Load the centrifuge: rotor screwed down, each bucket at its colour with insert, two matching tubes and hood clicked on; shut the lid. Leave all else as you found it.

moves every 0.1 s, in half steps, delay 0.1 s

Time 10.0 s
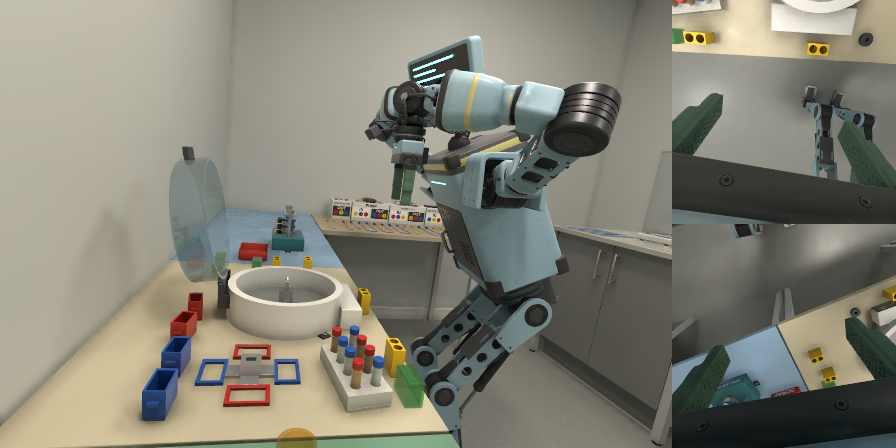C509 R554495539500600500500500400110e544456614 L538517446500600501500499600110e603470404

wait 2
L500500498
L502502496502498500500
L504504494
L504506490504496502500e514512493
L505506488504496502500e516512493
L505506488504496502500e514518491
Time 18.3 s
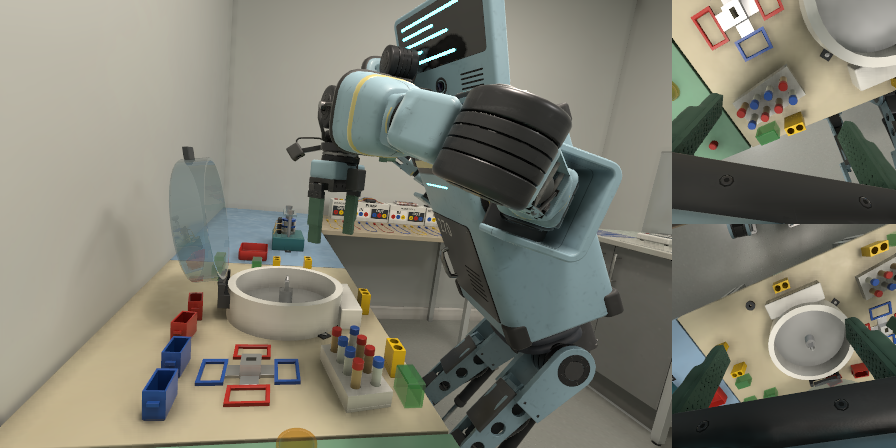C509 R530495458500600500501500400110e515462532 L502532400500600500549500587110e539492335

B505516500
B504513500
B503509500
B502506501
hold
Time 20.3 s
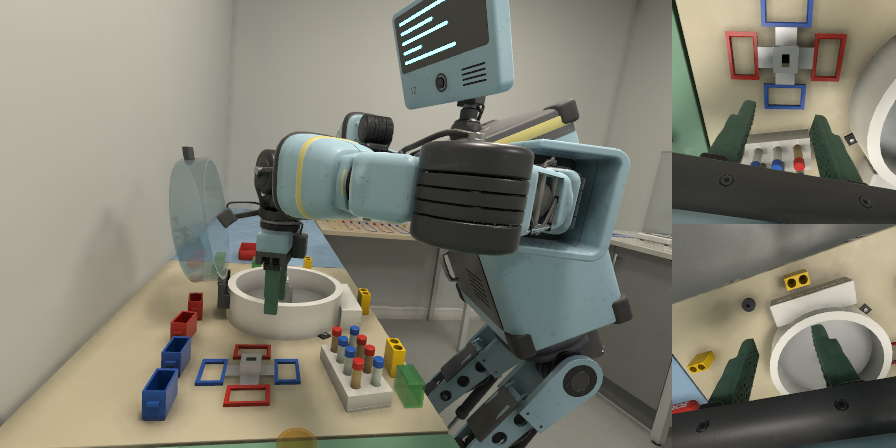C509 R522534470499600500511500401045e507485544 L479562387501600500500500600048e531503329

R485612559500494500500 L468550491500476502500
R485610559500494500500 L480530495500486502500
R485604555500494500500e531560559 L490512498
R486594549500494500500e530548549 L498504500500498500500
R490570537500494500500 L500500500e500496500
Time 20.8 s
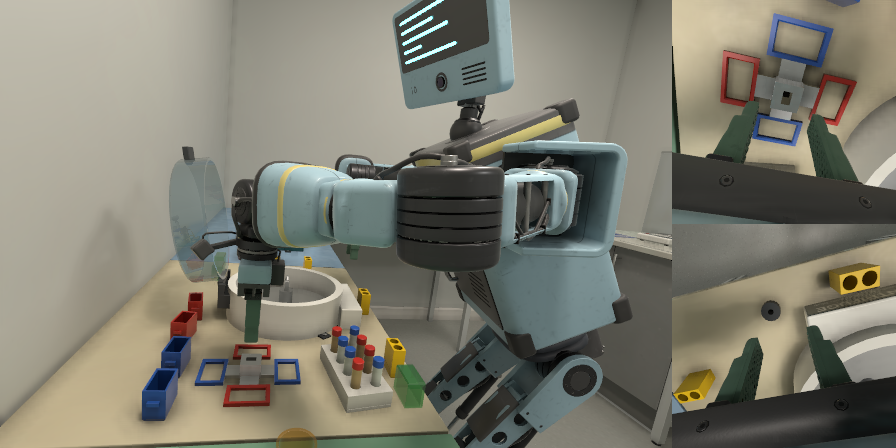C509 R517566486500600500517500402043e514507563 L473572386500600500483500599048e528508332

R493544522 Le500496500
R494518510
hold
hold
hold
hold
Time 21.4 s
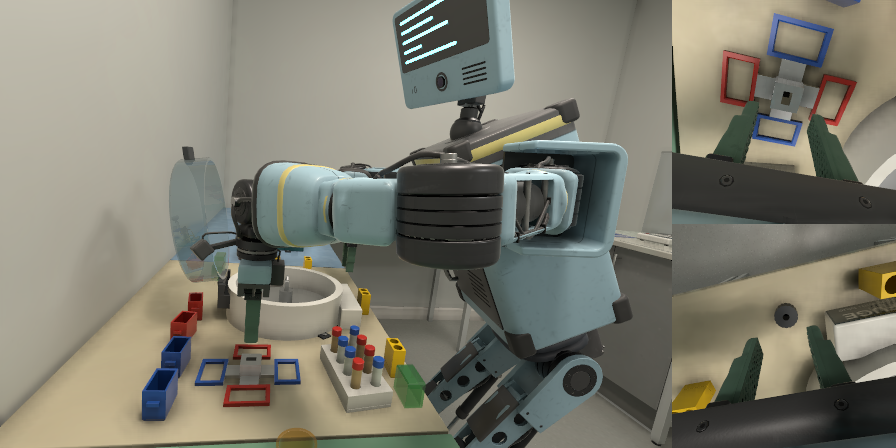C509 R516572489500600500519500402043e517510566 L473572386500600500483500599048e528508332

L500512500
L500528500
L502550502
L500562502
L500560500
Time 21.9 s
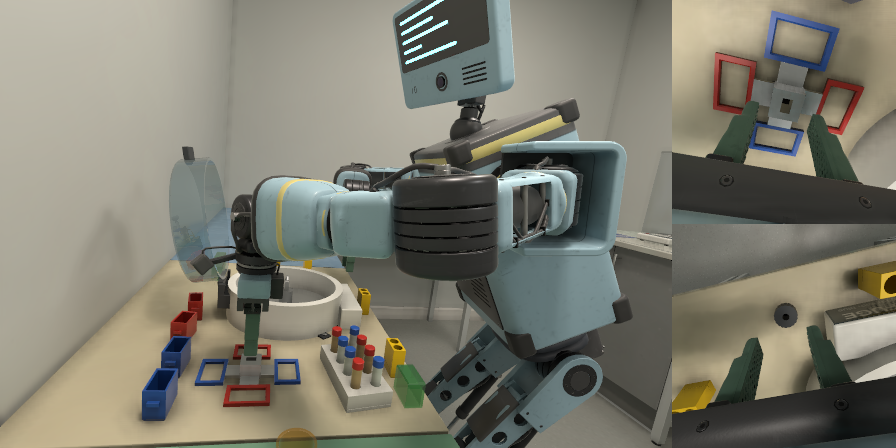C509 R516571489500600500519500402043e517510566 L473581386500600501483500599048e528512333

L500546500e498516504
L500528500e496504504
L500514500500500500480
hold
hold
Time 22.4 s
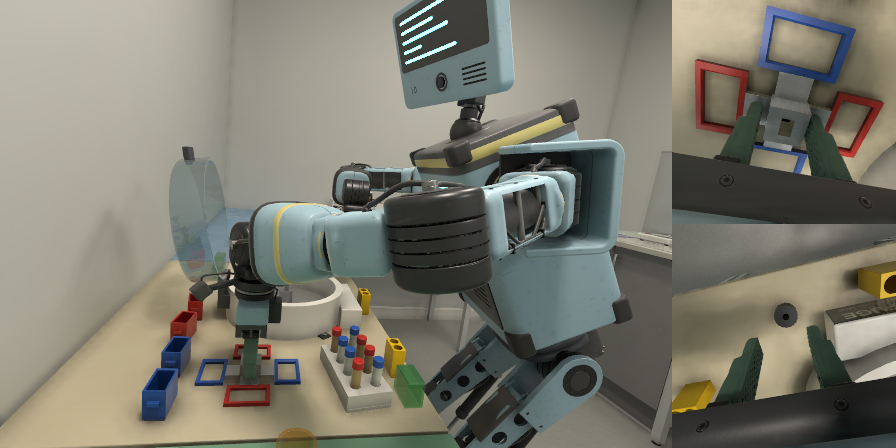C509 R516571489500600500519500402043e517510566 L473588386500600501483499599035e527514334

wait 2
L500500500500500500493
L500496500500500500504
L500484500
L500466500
L504444506500504500500
L511426512500510500500
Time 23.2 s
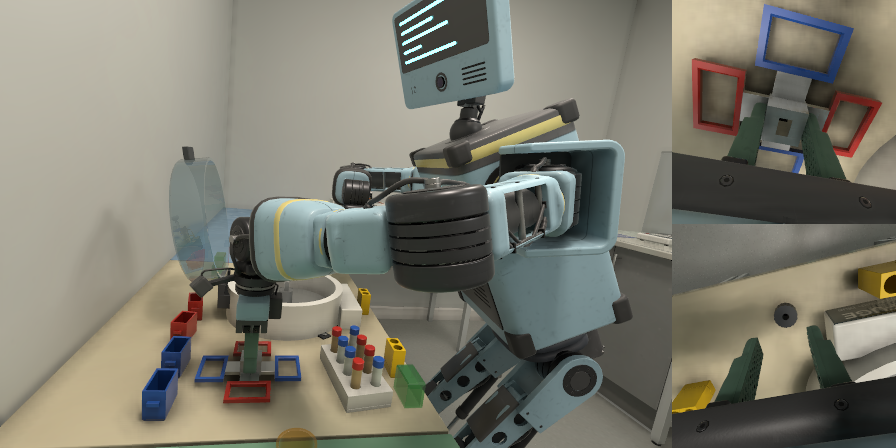C509 R516571489500600500519500402043e517510566 L473585386500600501483499599034e527513333

L523416527500524500500
L536416542500538500500
L533428555500546500500e487466513
L523448565500550498500e473470527
L510474586500560498500
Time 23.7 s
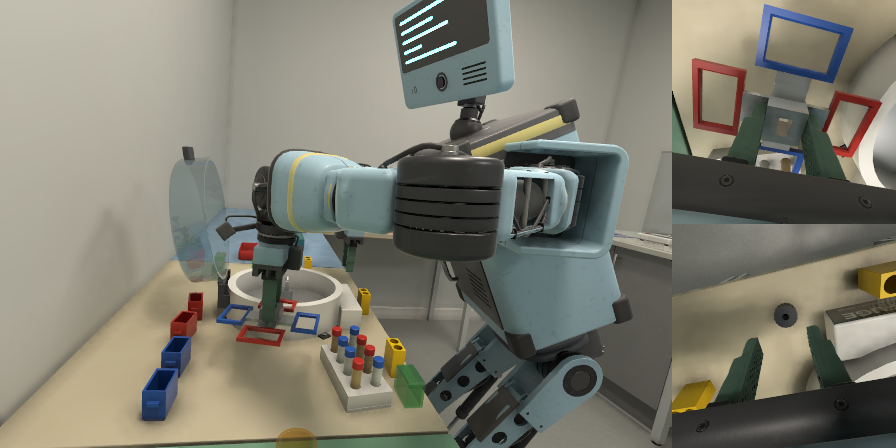C509 R516571489500600500519500402043e517510566 L480563396500600501514500599034e525504335

L499494604500570500500
R500500500 L491500617500576500500
L491500619500578500500e444498589
L493500618502580500500e448496596
L493500616502578500500e456500598
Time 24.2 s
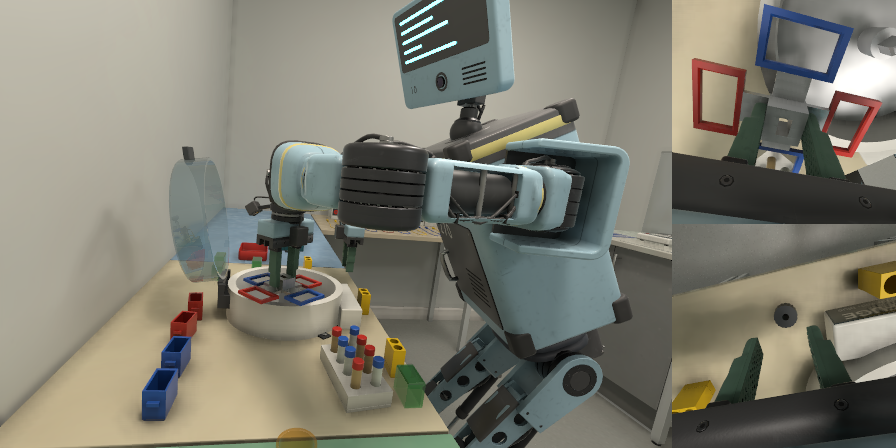C509 R516572489500600500519500402043e517510566 L480562422501600500568500573034e513504352

L495500604500570500500e466502592
L496498586500558502500e477500575
L497500558502540502500e486500553
L498498534502524500500
L499500514500510500500
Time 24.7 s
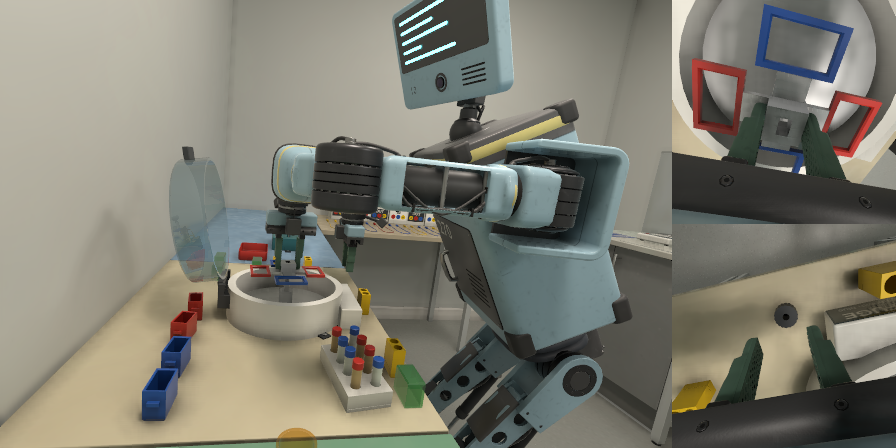C509 R516571489500600500519500402043e517510566 L479562448500600500598500521034e504504375

hold
L500500500500500500500
hold
hold
L500506500
L500514500
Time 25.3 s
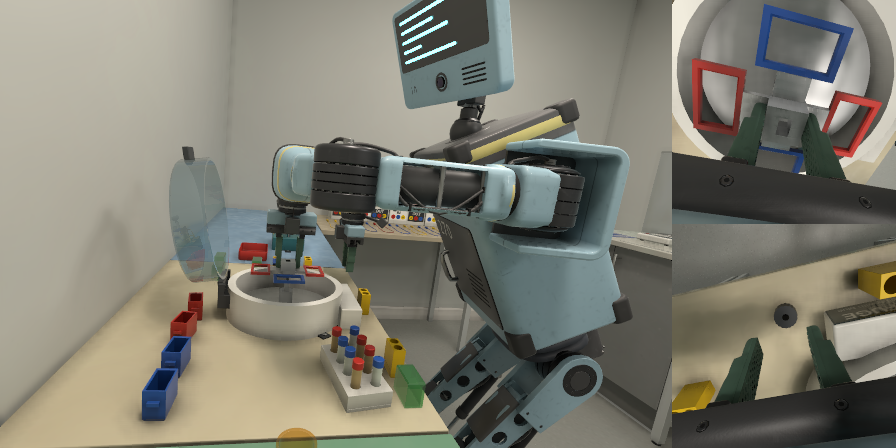C509 R516572489500600500519500402043e517510566 L479562449500600500598500519034e504504376

L500520500
L500520500
L500520500
L500522500
L502524500
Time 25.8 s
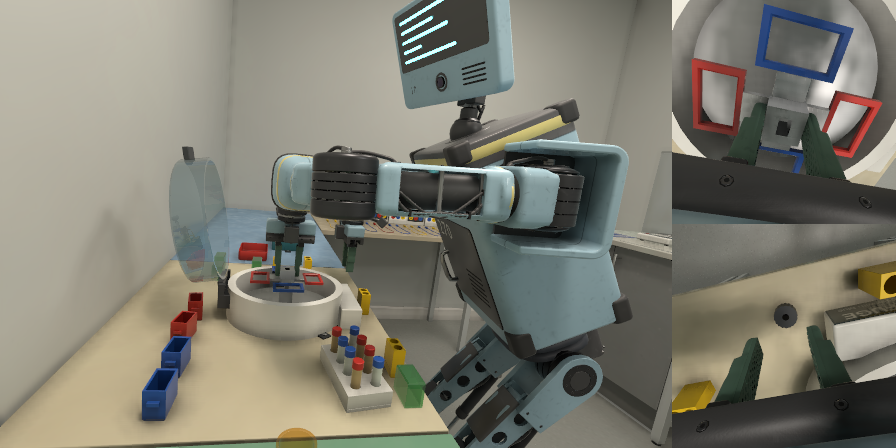C509 R516572489500600500519500402043e517510566 L479568449501600500598499519034e504507376

L500526500
L500524498
L500516498500502500500
L500512498
L500508498
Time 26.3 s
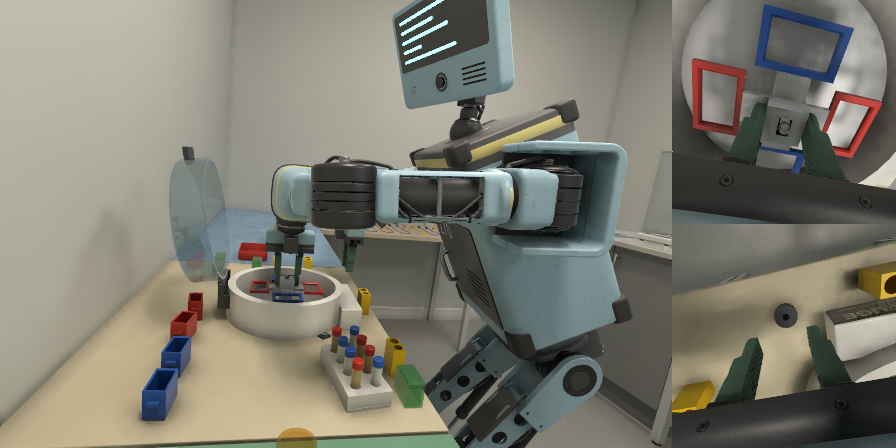C509 R516572489500600500519500402043e517510566 L479573449500600501598500518034e504511376

L500504498
hold
hold
R500514500
R500530498
R500552498
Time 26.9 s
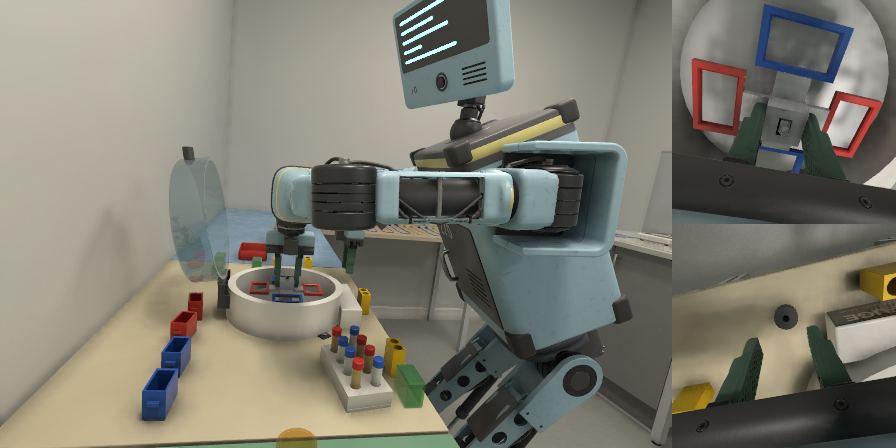C509 R516575489500600500519500402043e517512566 L479574449500600501598500518034e504511376

R498566498500498502500
R500562498
R500548498
R500530500
R500516500500500500476 L500504498500498500511
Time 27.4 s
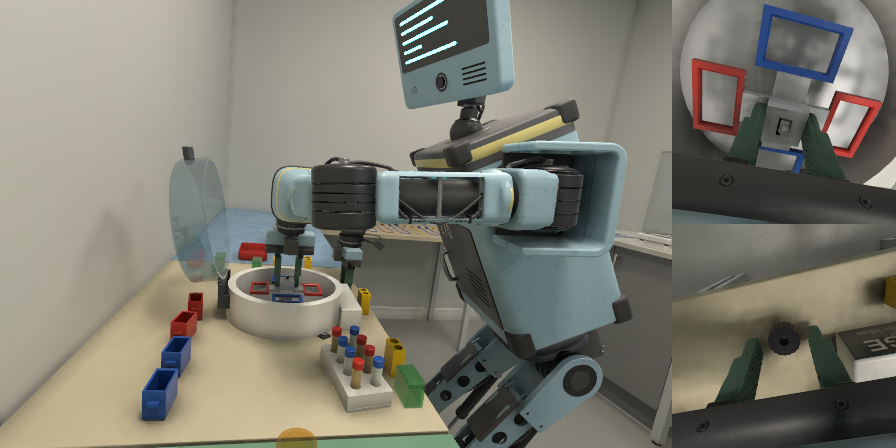C509 R516589489499600500520500402043e517520565 L479574449500600501598500518034e504511376

R498506500
L500504498500500500500
hold
L500496500
R500498500 L500482500
